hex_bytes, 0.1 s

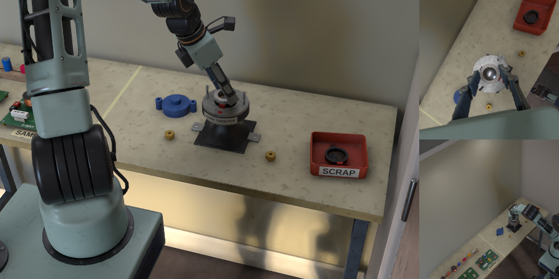R 16 808 1140, 37 91 18, 44 0 -90, 53. Base. Camera 944, -2 64 76, 100 2 0

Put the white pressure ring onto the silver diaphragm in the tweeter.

80080080080080080085D800800800
